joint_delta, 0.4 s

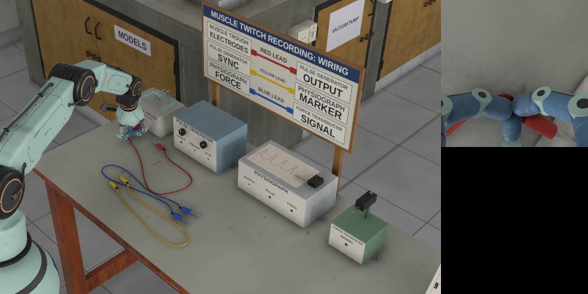R joints -25 67 52 8 39 12, 634 344 17, 18 24 -95, 97 9 21, 2, tips 0 -11 131, 8 2 134, -7 1 134. Torso joints 289. Base. Camera -457 -1175 1308, 57 57 -59, 71 -71 1

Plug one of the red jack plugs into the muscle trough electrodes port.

R500499476491524520498t500501499i491498495m508499495 B500500500
